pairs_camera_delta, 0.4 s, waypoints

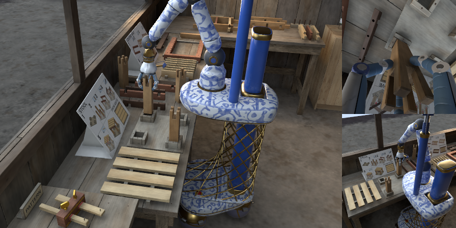R -124 -153 1876, -3 87 50, -17 49 -86, 42, tips 0 -21 144, 29 16 146, -29 16 146. Base. Camera 1816, 3 -85 -53

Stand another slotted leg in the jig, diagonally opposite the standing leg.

position x=+0 y=+10 z=+8 rotation rx=-0.1 ry=+0.1 rz=+0.1 grip=-15 thumb thumb_x=+0 thumb_y=+4 thumb_z=-2 index index_x=-25 index_y=-4 index_z=-10 middle middle_x=+26 middle_y=-5 middle_z=-10 | base forward=+0 left=+0 turn_left=+0.0
